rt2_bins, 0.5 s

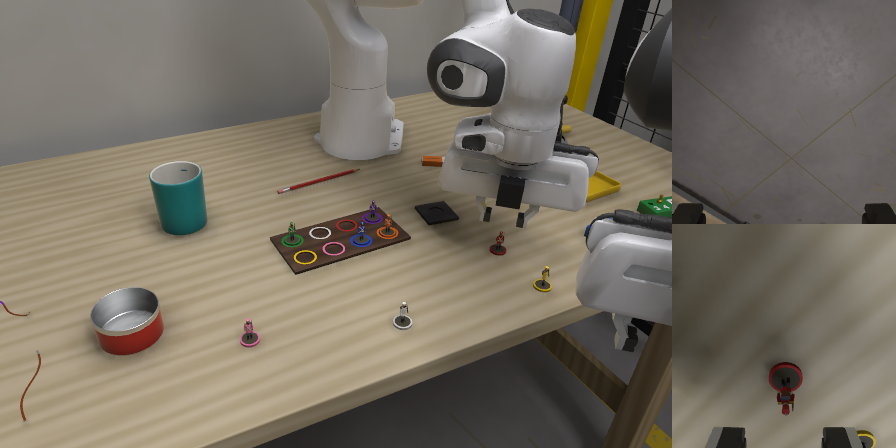R 339 -39 63, 0 -1 -100, -3 100 -1, 38. L 648 134 148, 0 0 -100, 0 100 0, 80. Camera 1080 -36 508, -78 -28 -55, -34 94 0

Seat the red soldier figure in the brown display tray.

0 128 129 123 128 128 128 132 128 128 128 128 128 128 0
